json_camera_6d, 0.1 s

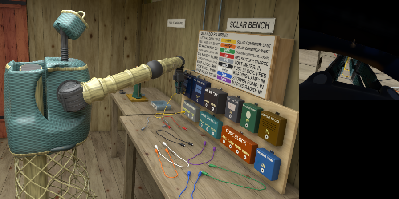R 234 -65 2204, 4 96 27, 29 25 -92, 14. Base. Camera 726, 5 -97 -26
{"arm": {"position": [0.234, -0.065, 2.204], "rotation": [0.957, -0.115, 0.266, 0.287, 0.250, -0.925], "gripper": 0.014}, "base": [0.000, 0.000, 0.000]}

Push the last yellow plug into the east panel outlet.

{"arm": {"position": [0.241, -0.065, 2.207], "rotation": [0.956, -0.126, 0.266, 0.290, 0.254, -0.923], "gripper": 0.000}, "base": [0.000, 0.000, 0.000]}
